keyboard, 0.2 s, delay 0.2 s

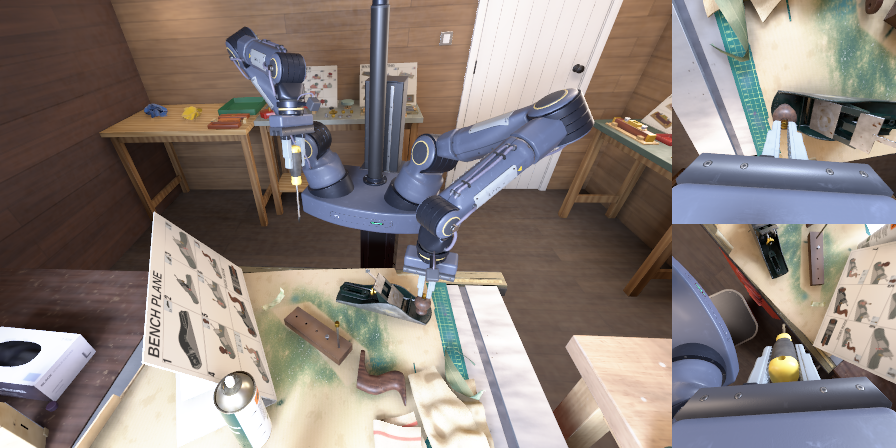R -126 351 756, -2 97 -26, -63 -21 -74, 32. L 189 589 507, 0 100 0, -94 0 34, 9. Base. Camera 670, -3 59 80, 100 5 0

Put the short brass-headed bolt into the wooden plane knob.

R> x31 L> x9
